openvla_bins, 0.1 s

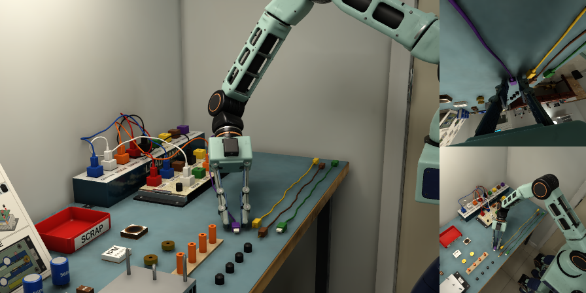R 32 149 1171, 6 87 -49, 100 -3 6, 26. Base. Camera 479, -1 -96 -27

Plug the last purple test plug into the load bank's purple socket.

128 128 127 129 128 127 29 128 128 128
